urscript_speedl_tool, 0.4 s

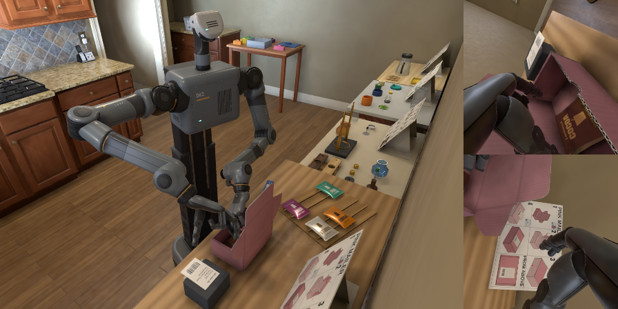R -59 671 600, 16 77 -62, 97 0 26, 96, tips 17 -13 122, 29 106 123, 6 107 125, -13 40 67. L 34 872 832, 38 88 -29, 51 6 86, 65, tips 17 8 123, 29 -102 125, 6 -44 75, -13 -40 66. Base. Camera 971, -1 54 84, 100 2 0

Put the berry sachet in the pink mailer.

speedl(in_tool([0.000, 0.000, 0.000, 0.00, 0.00, 0.00]), a=5) # right
rq_move(0) # right
set_thumb([0.000, 0.000, 0.000]) # right
set_index([0.000, 0.000, 0.000]) # right
set_middle([0.000, 0.000, 0.000]) # right
set_ring([0.000, 0.000, 0.000]) # right
speedl(in_tool([-0.062, 0.136, -0.099, 0.08, 0.00, 0.13]), a=5) # left
rq_move(84) # left
set_thumb([0.000, 0.000, 0.000]) # left
set_index([0.000, 0.000, 0.000]) # left
set_middle([0.000, 0.000, 0.000]) # left
set_ring([0.000, 0.000, 0.000]) # left
set_base([0.000, 0.000, 0.000])
